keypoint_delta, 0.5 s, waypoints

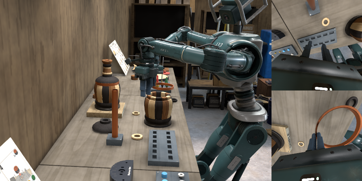R 115 494 1871, 0 100 0, 95 1 31, 5. L 51 382 1314, 0 100 0, 56 0 83, 34. Base. Camera 634, 1 27 96, 100 -2 0

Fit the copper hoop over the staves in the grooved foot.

R493441404507500518495500484 L500500500 B500500500
